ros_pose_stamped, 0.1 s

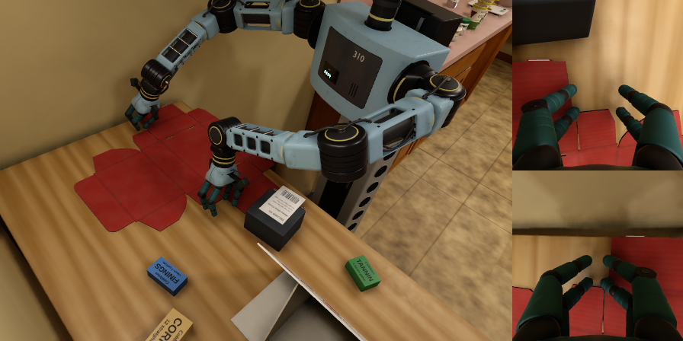R 575 -407 802, 26 -28 -93, -94 -30 -17, 14, tips 19 -15 131, 19 15 131, -19 11 129, -19 -15 131. L 484 33 803, 12 19 -97, 96 22 16, 56, tips 19 36 131, 19 -36 132, -19 -35 131, -19 36 131. Base. Camera 779 565 1541, -43 -57 -70, -86 50 11
right_pose: {position: {x: 0.5748, y: -0.4066, z: 0.8019}, orientation: {x: 0.783, y: -0.592, z: 0.190, w: 0.033}}
right_gripper: {position: 0.0137}
right_thumb: {thumb_x: 0.0186, thumb_y: -0.0150, thumb_z: 0.1312}
right_index: {index_x: 0.0186, index_y: 0.0148, index_z: 0.1312}
right_middle: {middle_x: -0.0186, middle_y: 0.0114, middle_z: 0.1293}
right_ring: {ring_x: -0.0186, ring_y: -0.0149, ring_z: 0.1312}
left_pose: {position: {x: 0.4843, y: 0.0328, z: 0.8033}, orientation: {x: -0.615, y: -0.780, z: -0.113, w: 0.012}}
left_gripper: {position: 0.0562}
left_thumb: {thumb_x: 0.0186, thumb_y: 0.0362, thumb_z: 0.1310}
left_index: {index_x: 0.0186, index_y: -0.0362, index_z: 0.1316}
left_middle: {middle_x: -0.0186, middle_y: -0.0347, middle_z: 0.1308}
left_ring: {ring_x: -0.0186, ring_y: 0.0359, ring_z: 0.1311}
base: {forward: 0.0000, left: 0.0000, turn_left: 0.000}

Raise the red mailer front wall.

right_pose: {position: {x: 0.5725, y: -0.4087, z: 0.7996}, orientation: {x: 0.784, y: -0.591, z: 0.189, w: 0.037}}
right_gripper: {position: 0.0140}
right_thumb: {thumb_x: 0.0186, thumb_y: -0.0159, thumb_z: 0.1312}
right_index: {index_x: 0.0186, index_y: 0.0151, index_z: 0.1313}
right_middle: {middle_x: -0.0186, middle_y: 0.0393, middle_z: 0.1349}
right_ring: {ring_x: -0.0186, ring_y: -0.0151, ring_z: 0.1313}
left_pose: {position: {x: 0.4812, y: 0.0330, z: 0.7998}, orientation: {x: -0.617, y: -0.777, z: -0.120, w: 0.016}}
left_gripper: {position: 0.0563}
left_thumb: {thumb_x: 0.0186, thumb_y: 0.0365, thumb_z: 0.1310}
left_index: {index_x: 0.0186, index_y: -0.0358, index_z: 0.1315}
left_middle: {middle_x: -0.0186, middle_y: -0.0647, middle_z: 0.1288}
left_ring: {ring_x: -0.0186, ring_y: 0.0366, ring_z: 0.1311}
base: {forward: -0.0001, left: 0.0001, turn_left: 0.000}
